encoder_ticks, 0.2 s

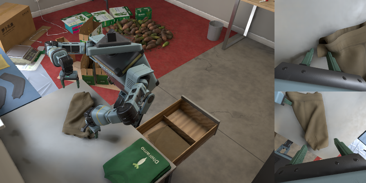R joints 123 33 -78 119 -77 101 -141, 395 -109 421, 0 0 -100, 75 -66 0, 90. L joints -54 142 55 116 85 -60 77, 425 180 190, 0 -2 -100, -1 -100 2, 44. Torso joints 413. Base. Camera 916 1144 1558, -50 -54 -68, -75 66 2
3449,2421,1162,3398,1171,3198,442,90,1432,3665,2673,3369,3010,1370,2920,44,413,0,0,2048

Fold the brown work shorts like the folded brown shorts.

3450,2420,1162,3397,1172,3198,442,90,1432,3670,2670,3367,3009,1366,2923,41,413,0,0,2048
